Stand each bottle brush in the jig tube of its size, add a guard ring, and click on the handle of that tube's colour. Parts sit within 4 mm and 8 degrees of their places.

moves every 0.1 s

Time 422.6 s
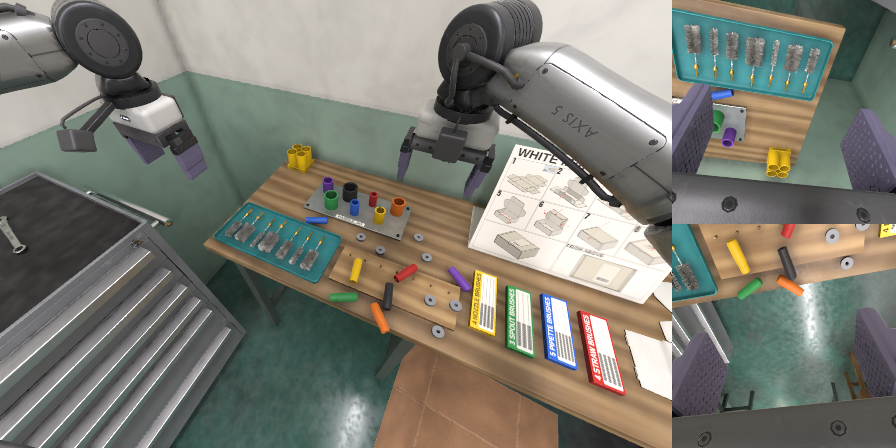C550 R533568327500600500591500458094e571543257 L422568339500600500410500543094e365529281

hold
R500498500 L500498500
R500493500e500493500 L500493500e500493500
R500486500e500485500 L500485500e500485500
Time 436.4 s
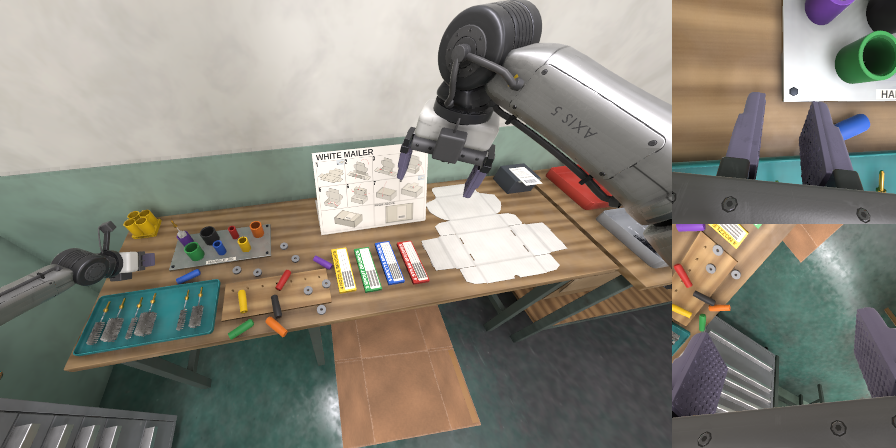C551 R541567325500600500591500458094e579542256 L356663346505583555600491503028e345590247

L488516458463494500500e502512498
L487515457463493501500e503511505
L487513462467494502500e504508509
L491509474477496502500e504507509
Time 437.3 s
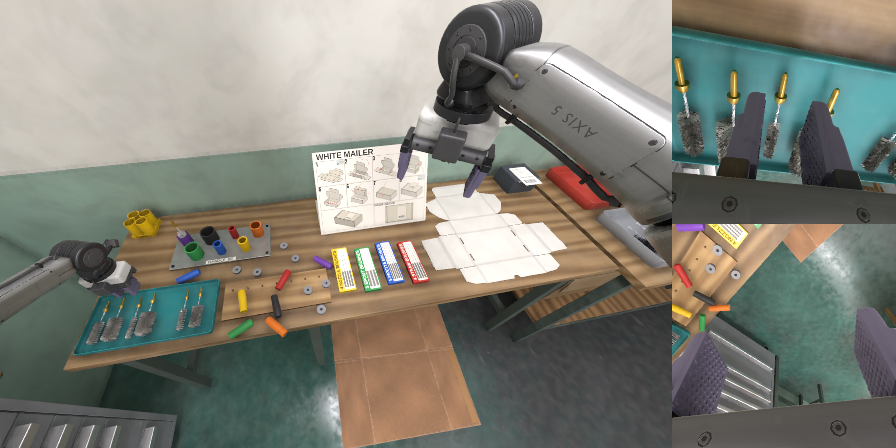C551 R541567325500600500591500458094e579542256 L350670326500600500599500517028e347595250

L500502501
L500505500
L500511500
L500516500
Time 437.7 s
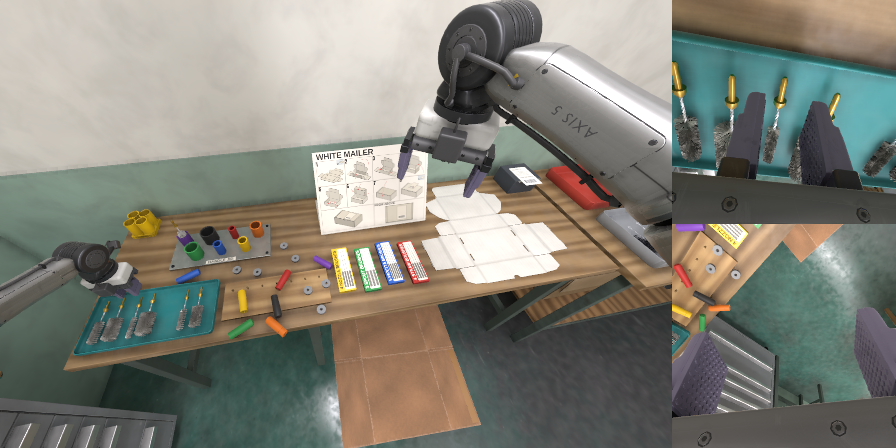C551 R541567325500600500591500458094e579542256 L350673326500600500599500517028e348596251

L500519500
L500520500
L500520500
L500518501500500500478
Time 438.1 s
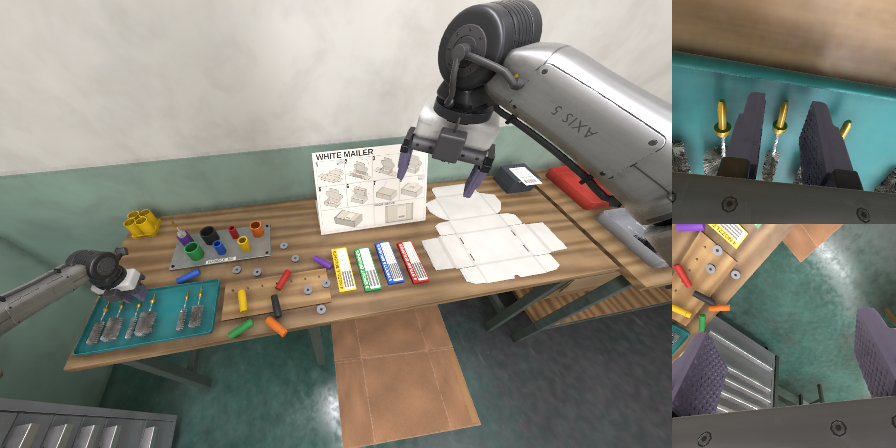C551 R541567325500600500591500458094e579542256 L350680326500600500599500517028e349598254

L500512500
L500507500501500500472
hold
hold
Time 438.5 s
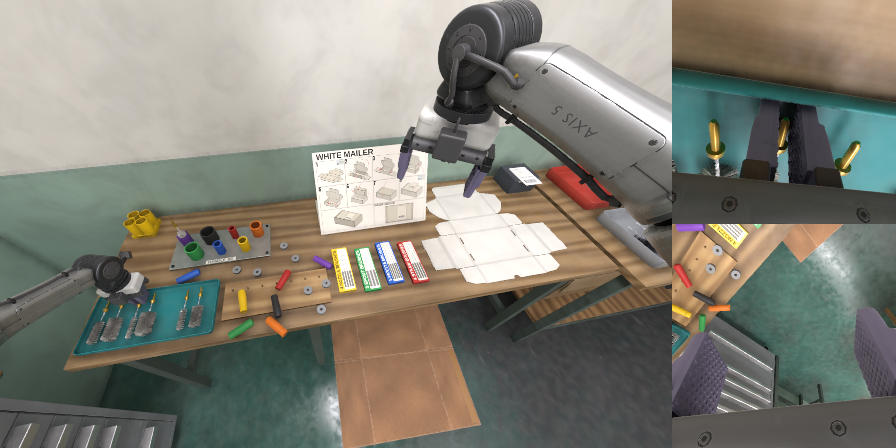C551 R541567325500600500591500458094e579542256 L349685326500600500599500517007e350600255

hold
hold
hold
L500499500
L500496500
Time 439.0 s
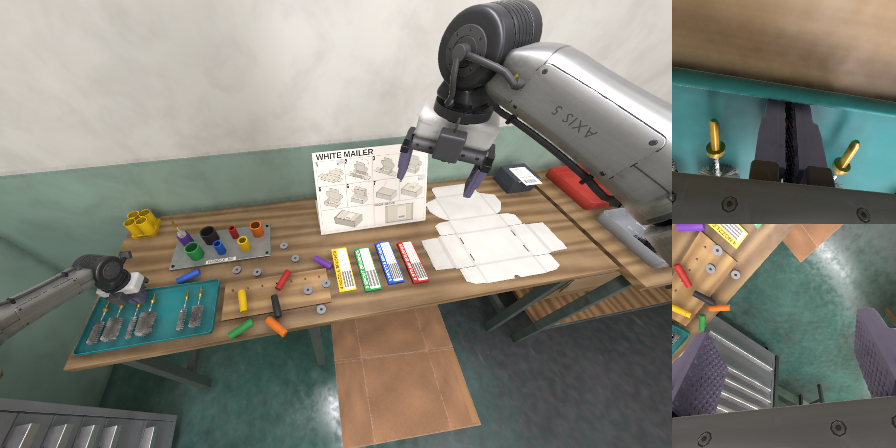C551 R541567325500600500591500458094e579542256 L350685327500600501599500517004e350600254

L500490500
L501479501
L503469504502501500500
L511463513508503498500
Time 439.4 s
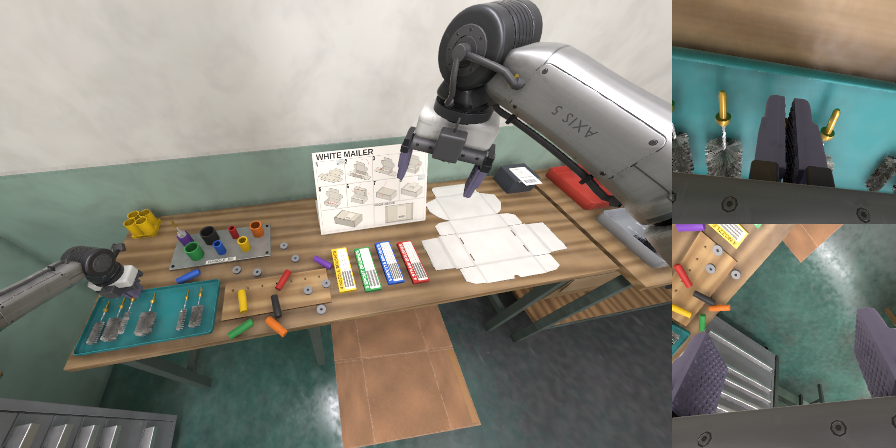C551 R541567326500600500591500458094e579542256 L351674328501600504599499515004e348596252

L520461522515504496500
L529462532522506495500
L536463540527508494500e500508490
L540464543530509494500
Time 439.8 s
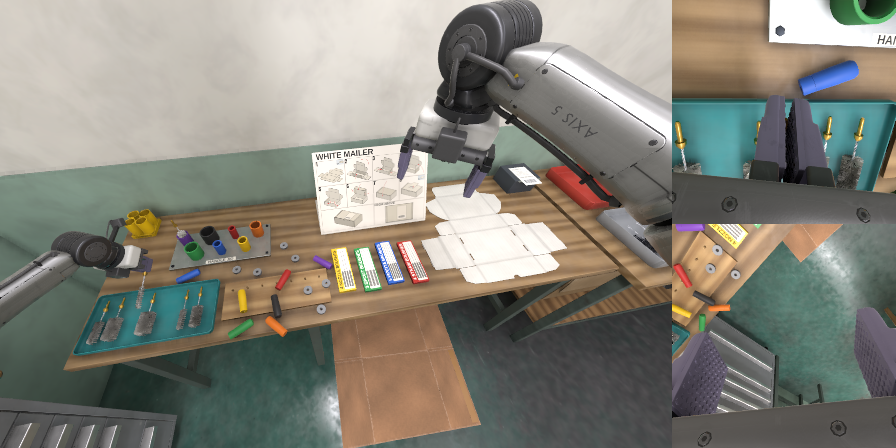C551 R541567325500600500591500458094e579542256 L362659341509594532599489505004e347598247

L540466544531508495500
L540469543531507496500
L540472543532507496500
L540475543532506497500e506504516
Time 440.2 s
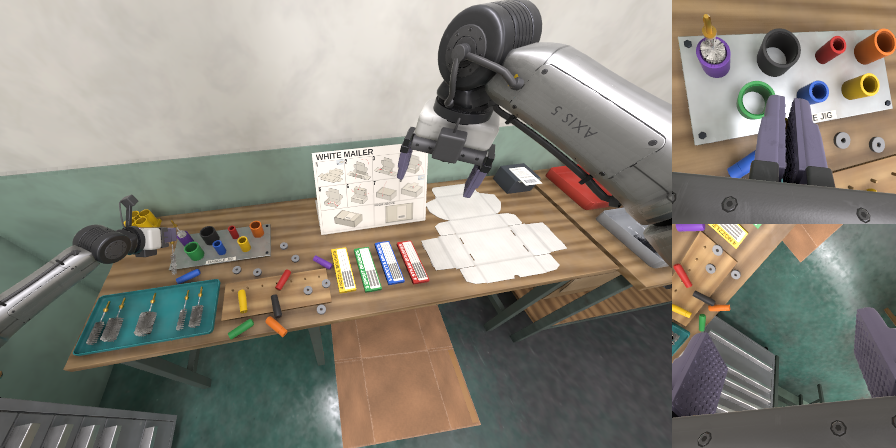C551 R541567325500600500591500458094e579542256 L382644362521565573598485485004e349604249

L539478542532505498500e509505522
L537482539531504499500e517525520
L536486535529504499500e527546517
L535489533528503499500e538559516
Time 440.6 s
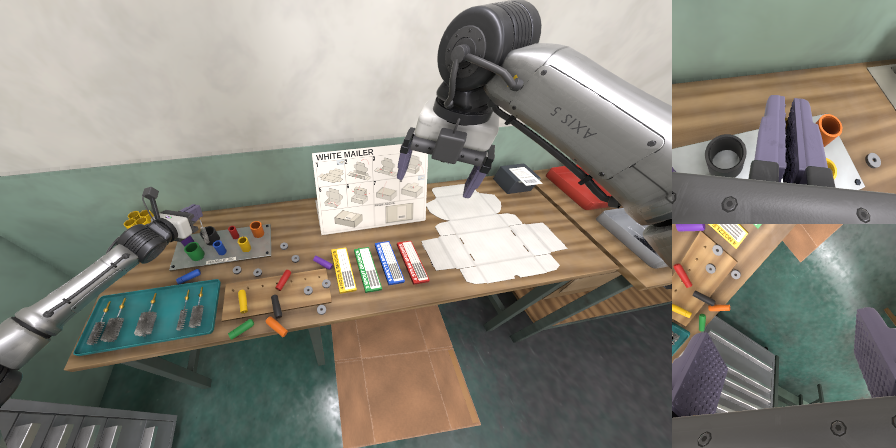C551 R541567325500600500591500458094e579542256 L397636378527526593596493474004e357614257

L534492533527502499500
L527499526521501500500
L517507515513500500500
L508510506506500500500
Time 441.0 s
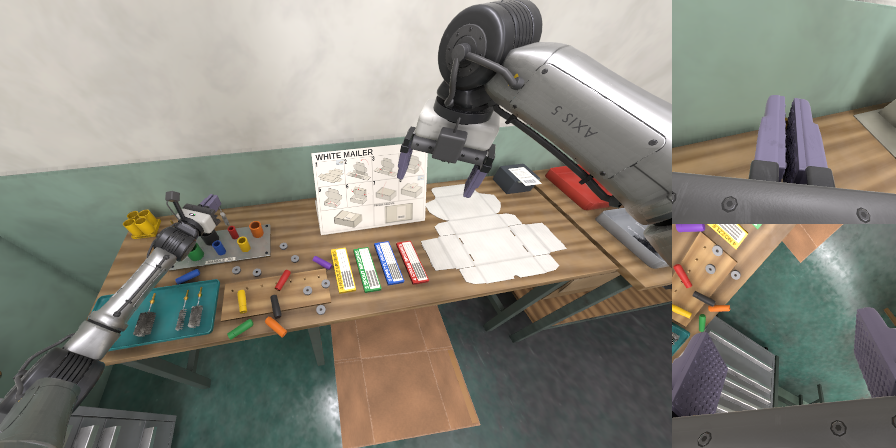C551 R541567326500600500591500458094e579542256 L407636387528501596596500472004e374634263

L503509502
L500505501
hold
hold
hold
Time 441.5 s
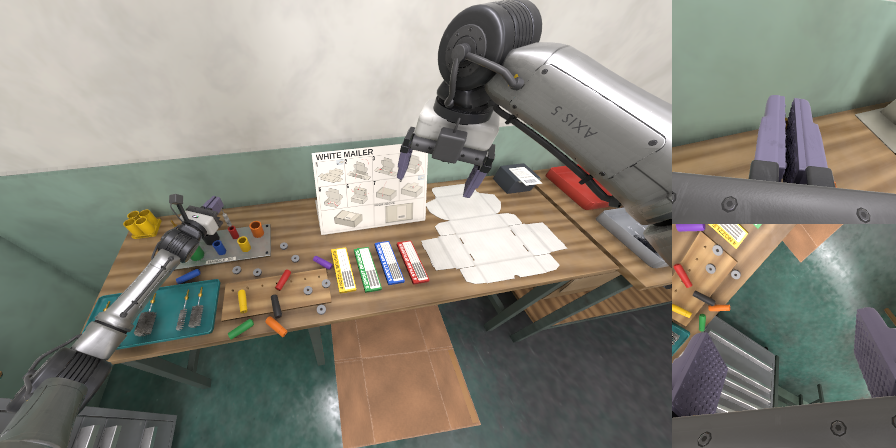C551 R541567325500600500591500458094e579542256 L407638388528500596596500472004e376636264

hold
L500503500
L500506500
L500508500
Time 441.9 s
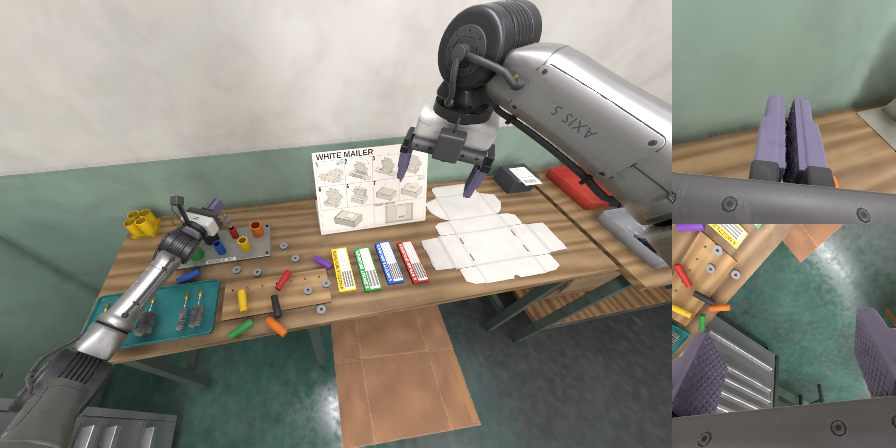C551 R541567325500600500591500458094e579542256 L407640388528500596596500472004e376636264

L500509500
L500512500
L500515500
L500517500
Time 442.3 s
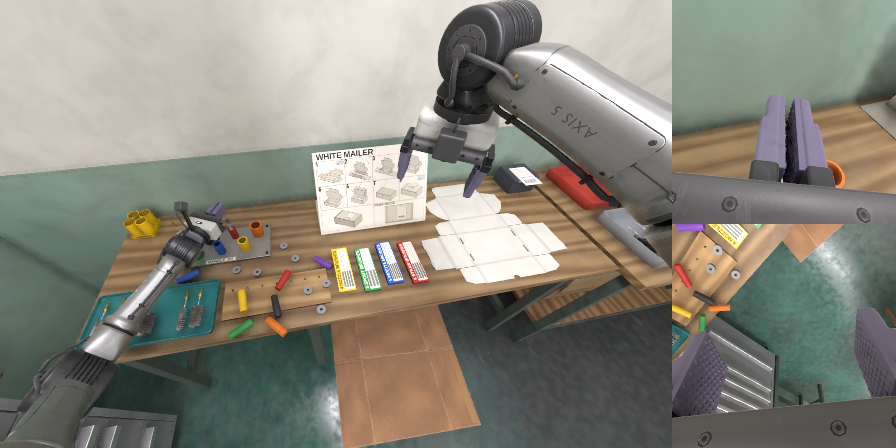C551 R541567325500600500591500458094e579542256 L407646388528500596596500472004e378638264

L500518500
L501516500
L501514500
L500510500
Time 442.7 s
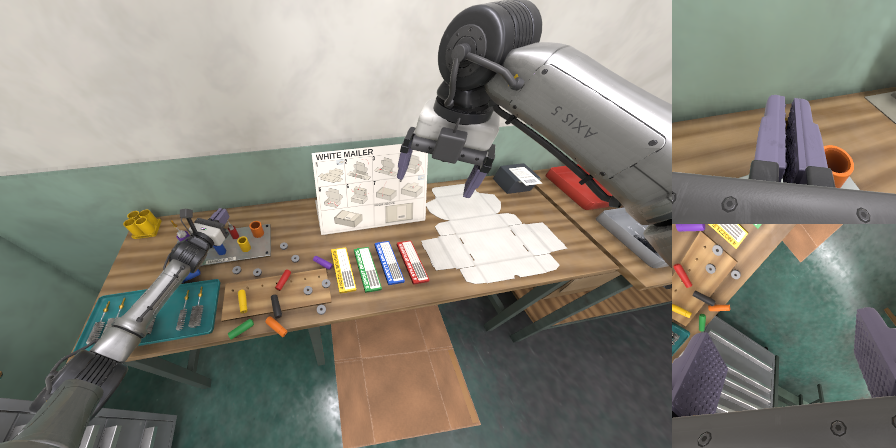C551 R541567325500600500591500458094e579542256 L407653388528500596596500472004e381640264

L499506500
hold
L500501500
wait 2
L500500500500500500511
hold
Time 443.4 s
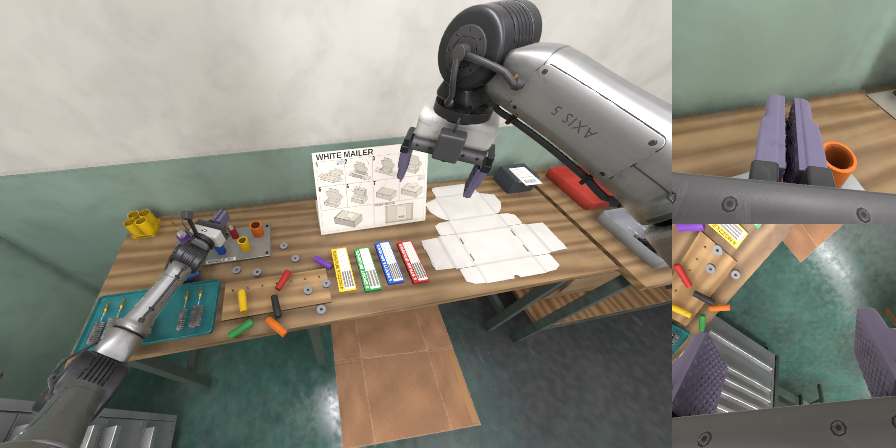C551 R541567325500600500591500458094e579542256 L407654388528500596596500472004e382641264

hold
hold
hold
hold
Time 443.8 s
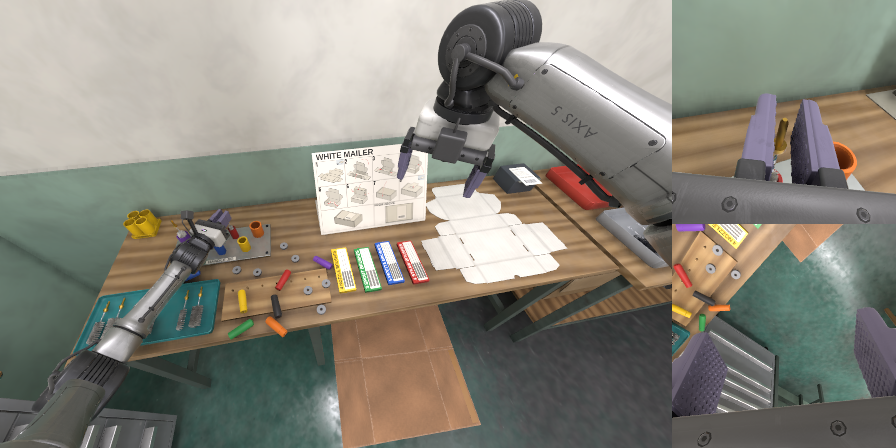C551 R541567325500600500591500458094e579542256 L407654388528500596596500472015e382641264

L500499500500500500506
L499497497
L497494494
L494491488498499501500
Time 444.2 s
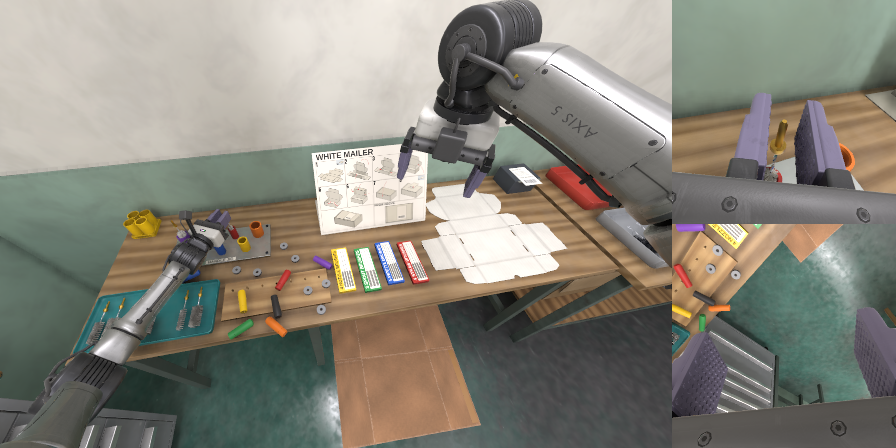C551 R541567325500600500591500458094e579542256 L407653387528500596596500472021e380640262

L491492481493498502500
L484499475485495503500
L477509471476492505507
L472514467470489507500
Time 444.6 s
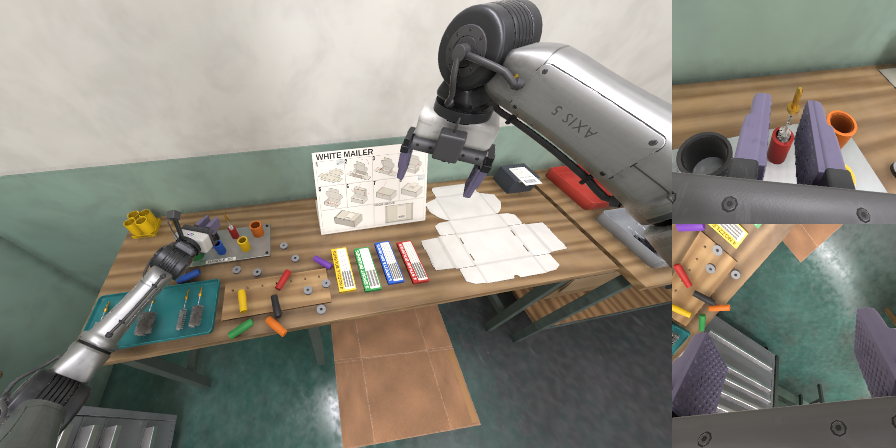C551 R541567325500600500591500458094e579542256 L400652376520523595598500480021e369634254

L470516463467488508500e463456491
L469517461465487508500e468453498
L469518459465487508500e474453504
L469516459465487508500e481456510
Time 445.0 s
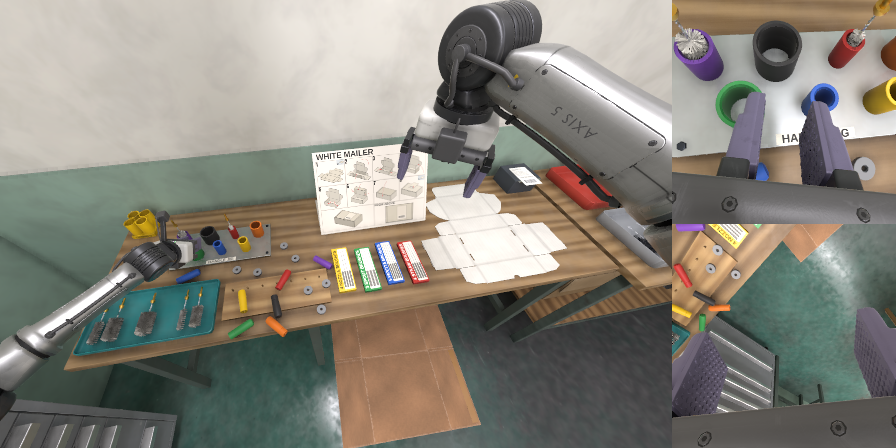C551 R541567325500600500591500458094e579542256 L387660359498568573600506498028e355615251

L469515458465486508500
L468515458465486509500
L469513458466486509500
L471511460468486509500e500480516
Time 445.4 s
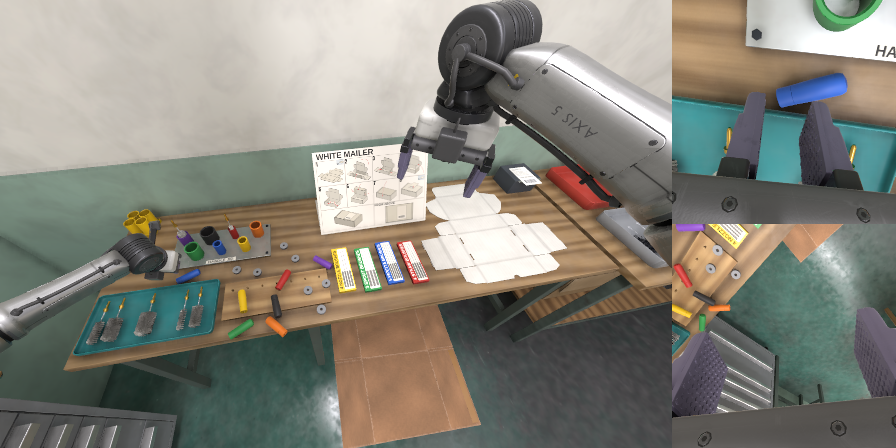C551 R541567325500600500591500458094e579542256 L373666340476593527597521511028e351599257

L475509465472488508500e502485515
L483506476481492505500
L490503488490496503500
L496501495496498502500
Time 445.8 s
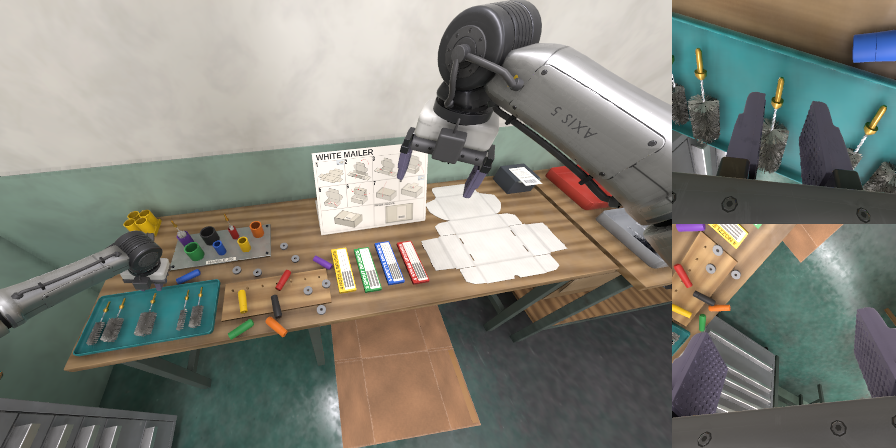C551 R541567325500600500591500458094e579542256 L366669329467594496593534515028e351595261

L499500499
hold
hold
hold
L499502500
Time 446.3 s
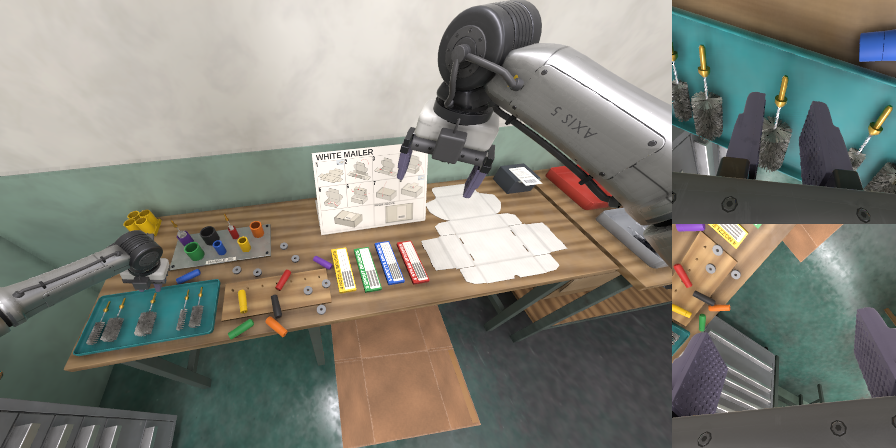C551 R541567325500600500591500458094e579542256 L365669329466594495593535515028e351595262

L498505500
L497511499
L495516499
L494518499
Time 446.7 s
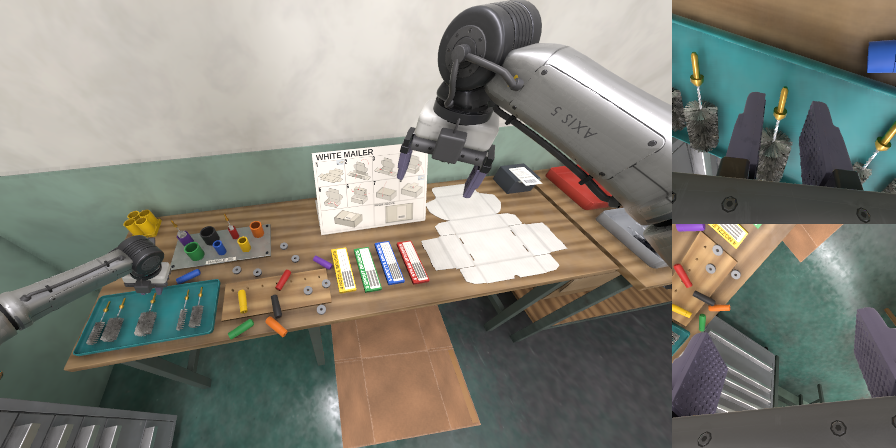C551 R541567325500600500591500458094e579542256 L363674329466594495593535516028e352597262

L493519499
L493519499
L494517499500500500478
L496512499
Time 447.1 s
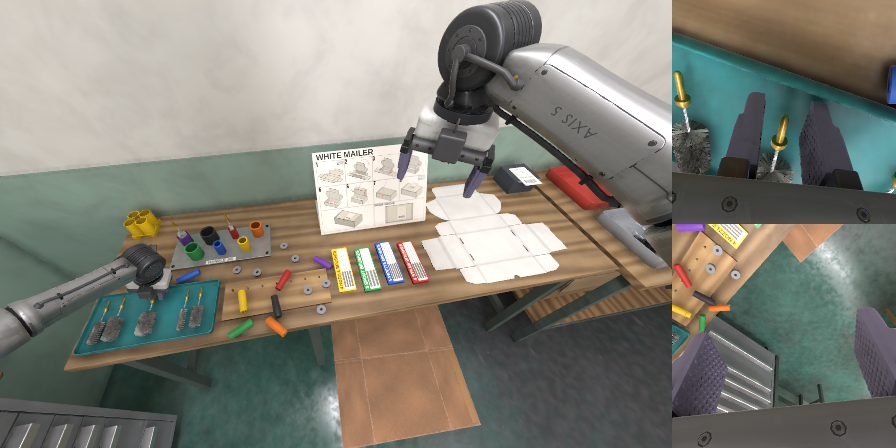C551 R541567325500600500591500458094e579542256 L361682328466594494593535516028e353603261

L498506500500500500472
L499502500
hold
hold
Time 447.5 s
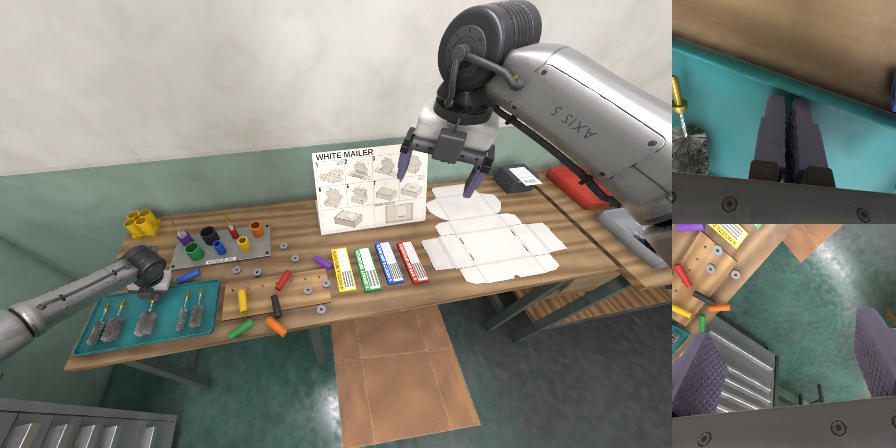C551 R541567325500600500591500458094e579542256 L360683328466594494593535516004e354604261

L500500500
hold
L500499500
L500495500
L500488500
L501475501503499501500
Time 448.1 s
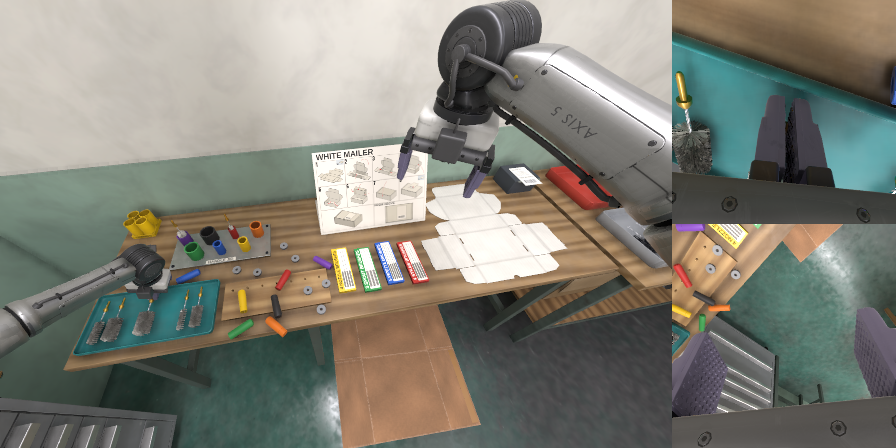C551 R541567325500600500591500458094e579542256 L360680328466594495593535516004e353602261

L504464503507498504500e490470497
L512459506516498508500e491484489
L520459510525497512500e494499485
L523460516532496514500
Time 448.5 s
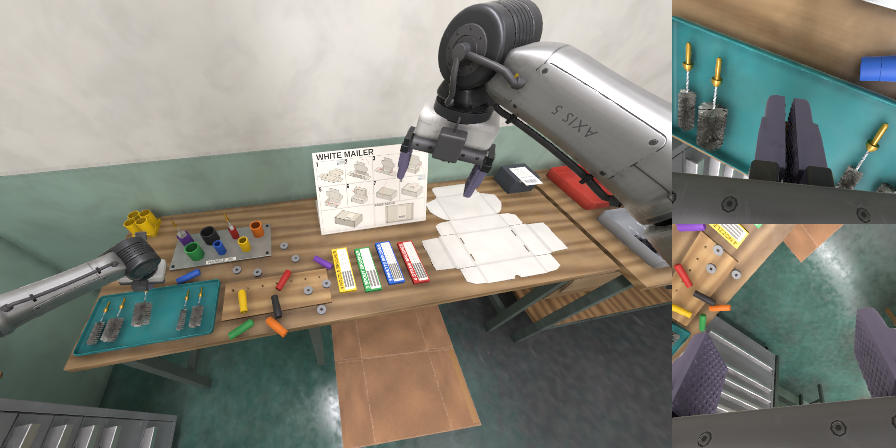C551 R541567325500600500591500458094e579542256 L366663331455588515588540527004e349594257

L523461523535496513500
L519466529533497511500
L517473532529499508500
L514477533527500507500e508498520
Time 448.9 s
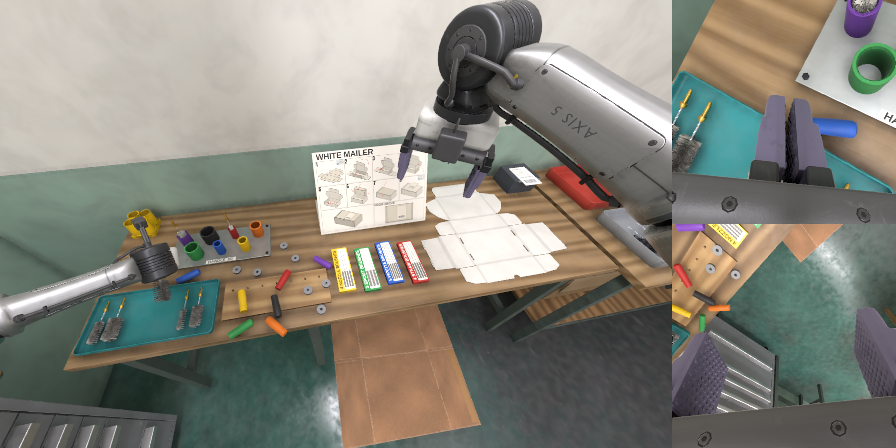C551 R541567325500600500591500458094e579542256 L374649343441563551580534550004e351592262

L511481533523501505500e510524509
L511486533520502503500e513544500
L511488532519502503500e517548499
L510486538521502504500e522544506
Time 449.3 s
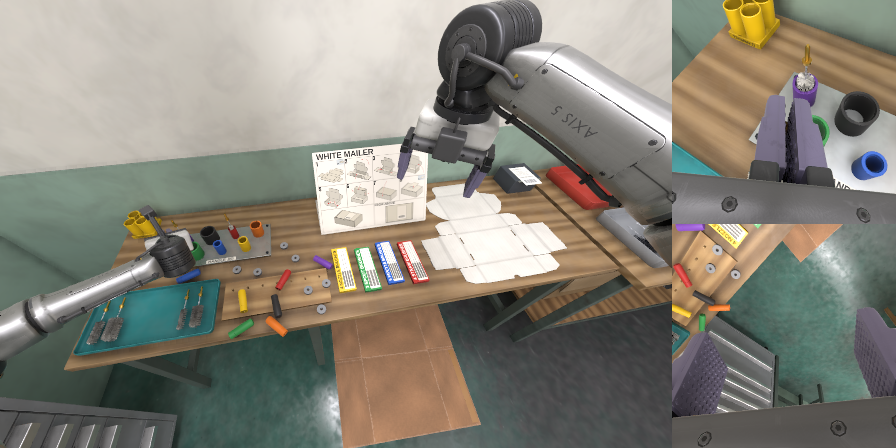C551 R541567325500600500591500458094e579542256 L378642356439543567579523557004e356607264

L512484555528504504500e531544516
L514485564531506504500
L513494552524506504500
L508504532515505503500
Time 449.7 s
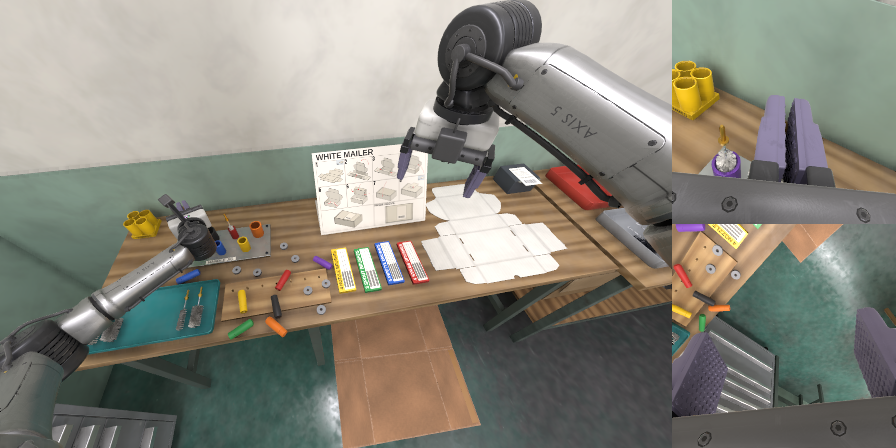C551 R541567326500600500591500458094e579542256 L385636381443506582582503557004e371624272

L502508514507503501500
L500508503
L499505500
hold
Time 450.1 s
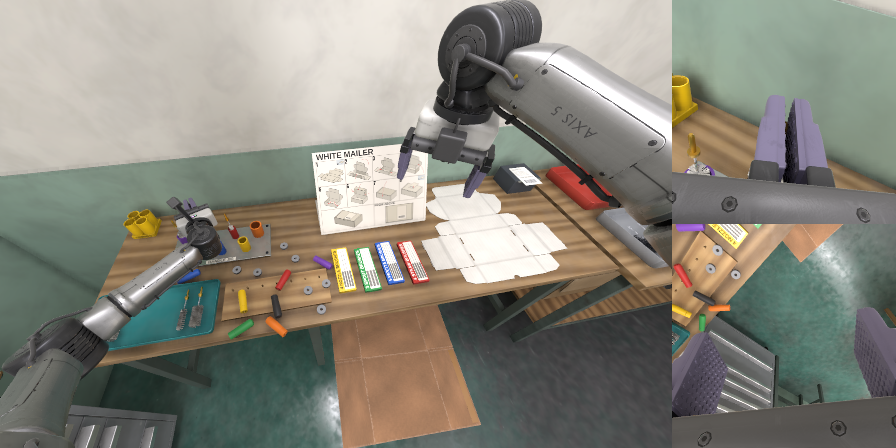C551 R541567325500600500591500458094e579542256 L385638385445500583583500555004e375627274

hold
hold
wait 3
L499500500
hold
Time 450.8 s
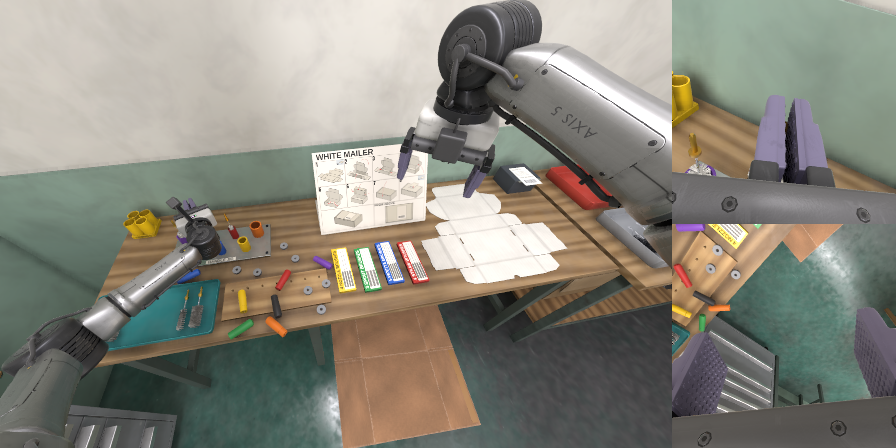C551 R541567325500600500591500458094e579542256 L385638385445500583583500555004e375627274

hold
L500503499
L501506499
L501509500
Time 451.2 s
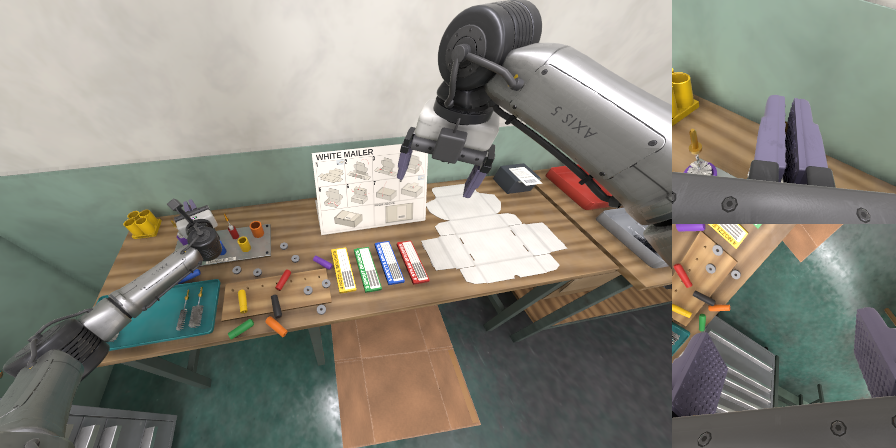C551 R541567325500600500591500458094e579542256 L385640384445500583583500555004e375627274

L500510500
L500512500
L500515500
L501517500
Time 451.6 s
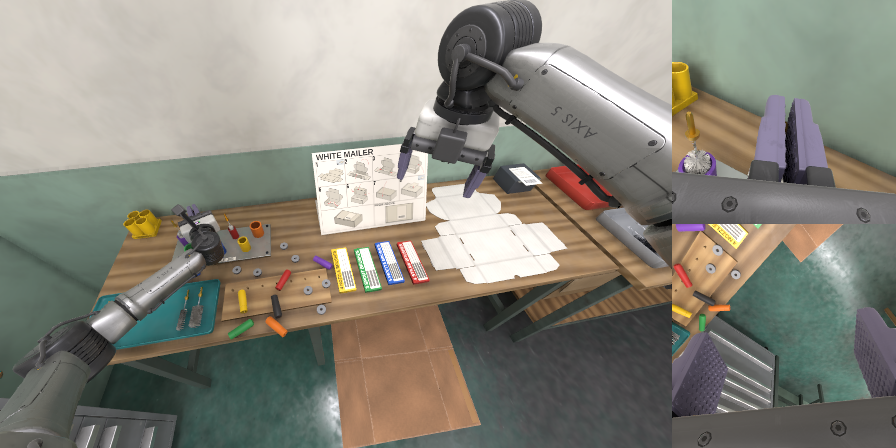C551 R541567325500600500591500458094e579542256 L385646385445500583583500555004e377629273

L500517500
L500516500
L500514500
L500510500
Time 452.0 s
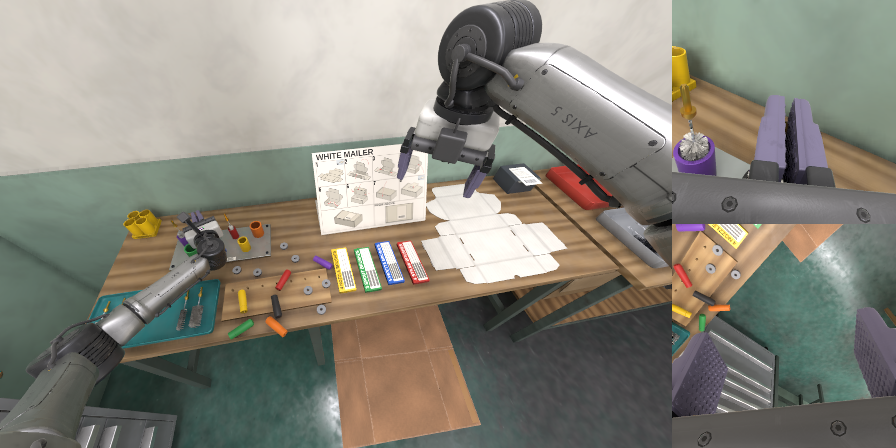C551 R541567325500600500591500458094e579542256 L385653385445500583583500555004e379632273

L500506500
L500503500
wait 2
L500500500500500500511
hold
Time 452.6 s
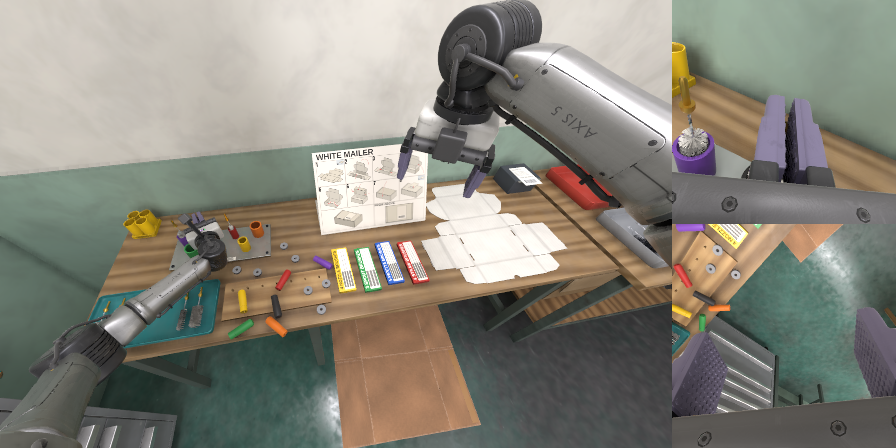C551 R541567325500600500591500458094e579542256 L385654385445500583583500555004e380633273

hold
hold
hold
hold
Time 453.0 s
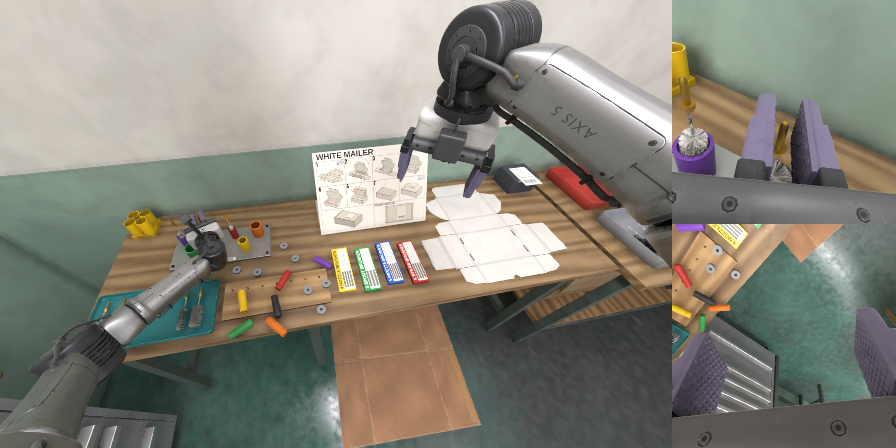C551 R541567325500600500591500458094e579542256 L385654385445500583583500555015e380633273

L501499499500500500505
L502496496
L504493492499500500500
L507490487497500499500
